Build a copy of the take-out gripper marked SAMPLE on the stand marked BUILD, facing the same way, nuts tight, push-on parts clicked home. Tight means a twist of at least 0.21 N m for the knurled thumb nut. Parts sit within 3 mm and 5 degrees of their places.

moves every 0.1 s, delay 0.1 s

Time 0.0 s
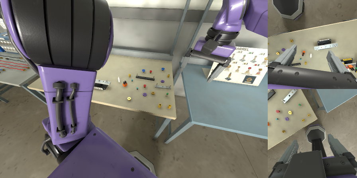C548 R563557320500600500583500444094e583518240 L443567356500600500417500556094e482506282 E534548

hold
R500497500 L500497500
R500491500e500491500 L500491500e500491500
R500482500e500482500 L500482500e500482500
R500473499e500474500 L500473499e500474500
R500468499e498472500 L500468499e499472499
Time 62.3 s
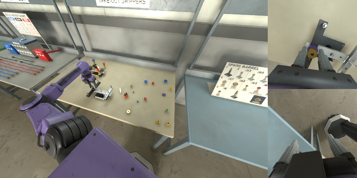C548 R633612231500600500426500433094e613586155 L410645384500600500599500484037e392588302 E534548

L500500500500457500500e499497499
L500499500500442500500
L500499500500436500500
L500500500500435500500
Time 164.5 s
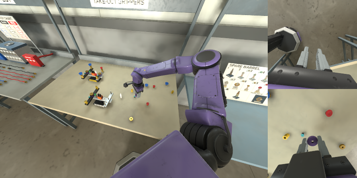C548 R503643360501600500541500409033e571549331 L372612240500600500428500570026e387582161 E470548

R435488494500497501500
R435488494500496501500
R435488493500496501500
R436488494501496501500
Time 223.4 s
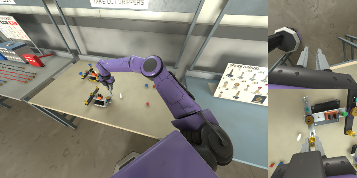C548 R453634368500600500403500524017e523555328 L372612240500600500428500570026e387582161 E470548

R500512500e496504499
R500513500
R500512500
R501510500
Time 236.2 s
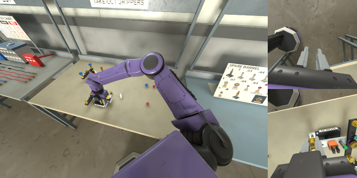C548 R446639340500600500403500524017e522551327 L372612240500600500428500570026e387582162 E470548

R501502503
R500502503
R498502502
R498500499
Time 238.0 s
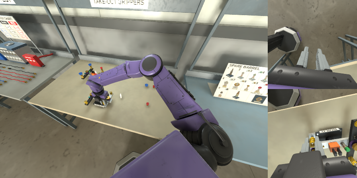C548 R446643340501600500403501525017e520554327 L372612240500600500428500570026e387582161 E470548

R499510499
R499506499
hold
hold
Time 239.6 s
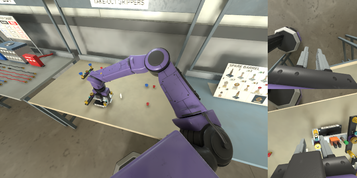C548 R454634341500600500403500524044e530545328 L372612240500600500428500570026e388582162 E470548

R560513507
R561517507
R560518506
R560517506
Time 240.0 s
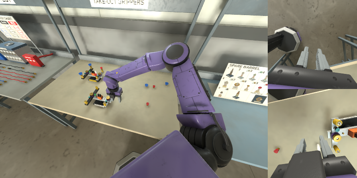C548 R475639344500600500403500524044e547543331 L372612240500600500428500570026e387582161 E470548

R560517507
R561517507
R560517507e546501494
R560517506
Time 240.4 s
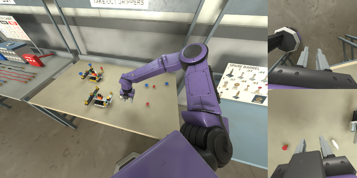C548 R496644346500600500403500525044e565544330 L372612240500600500428500570026e387582161 E470548

R560517506
R560518507
R559517507
R556516507
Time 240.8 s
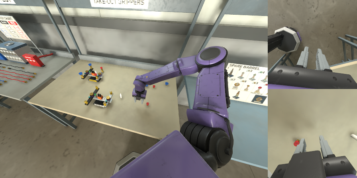C548 R517650349500600500403500524044e581546326 L372612240500600500428500570026e387582161 E470548

R546513506
R534510504
R520506503
R510503502
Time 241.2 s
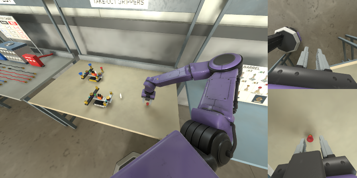C548 R530654350500600500403500524044e591550322 L372612240500600500428500570026e387582161 E470548

hold
hold
hold
R500504500
R500510500
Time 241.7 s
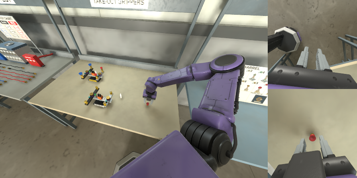C548 R531655351500600500403500524044e592550322 L372612240500600500428500570026e387582161 E470548

R500517500
R500520500
R500518500
R500514500
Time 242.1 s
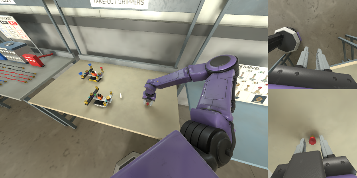C548 R531661351501600500403501525044e589552324 L372612240500600500428500570026e387582161 E470548

hold
R500503500
hold
R500500500500500500460
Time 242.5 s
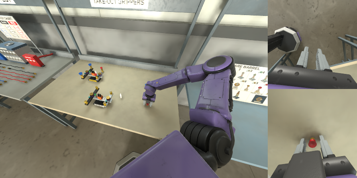C548 R531663351500600500403500524044e588553325 L372612240500600500428500570026e387582161 E470548

R500500500500500500460
R500500500500500500460
R500500500500500500490
R500500500500500500490
R500500500500500500490
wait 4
R500493500
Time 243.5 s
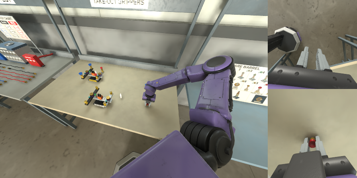C548 R531663351501600500403501524022e588553325 L372612240500600500428500570026e387582161 E470548

R497485500
R487474503
R474468506
R459468510
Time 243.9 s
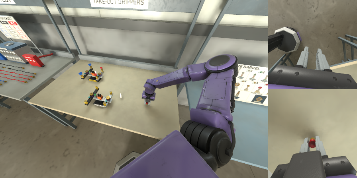C548 R527656352500600500403500524022e587550324 L372612240500600500428500570026e387582162 E470548

R448473512
R441477513
R439479514
R439479514
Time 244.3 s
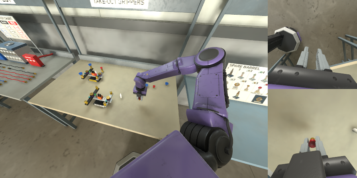C548 R508647356501600500403501524022e573546329 L372612240500600500428500570026e387582161 E470548

R439479514
R439479513
R439479514
R439480514
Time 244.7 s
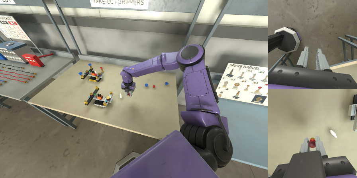C548 R487640361501600500403501525022e555545332 L372612240500600500428500570026e387582161 E470548

R439480514
R439480514
R440480514
R446486513
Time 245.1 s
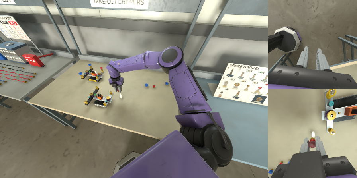C548 R466633365501600499403501524022e536548331 L372612240500600500428500570026e387582161 E470548

R455494511
R471504507
R487511504
R498511503
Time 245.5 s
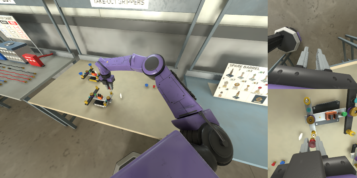C548 R453632368501600499403501524022e523554328 L372612240500600500428500570026e388582161 E470548

hold
hold
hold
R500500500
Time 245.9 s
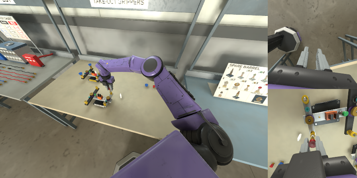C548 R453634368500600500403500524022e523555328 L372612240500600500428500570026e387582161 E470548

R500500500
R500502500
R499505500
R499508499
R499509499
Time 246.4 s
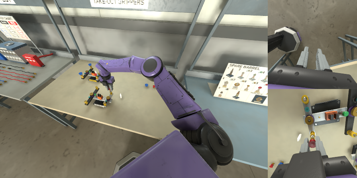C548 R453635368501600500403501524022e523556328 L372612240500600500428500570026e387582161 E470548

R500508499
R500507500
hold
hold
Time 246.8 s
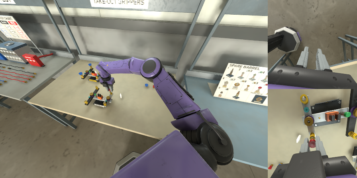C548 R453637368501600500403500524022e522557329 L372612240500600500428500570026e387582162 E470548

R500501500
hold
hold
R500502500
R500505500
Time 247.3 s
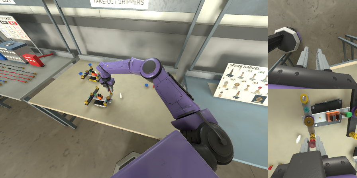C548 R453638368501600500403501524022e522557329 L372612240500600500428500570026e387582161 E470548

R500507500
R500508500
R500511500
R500513500
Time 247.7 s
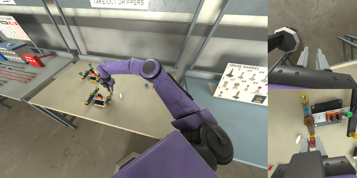C548 R453639369500600500403500525022e522558329 L372612240500600500428500570026e387582162 E470548

hold
hold
R500509500
R500505500
R500501500
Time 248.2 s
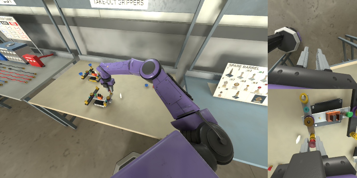C548 R453639369500600501403500525022e522558329 L372612240500600500428500570026e387582162 E470548

R500497500
R500496500
hold
hold
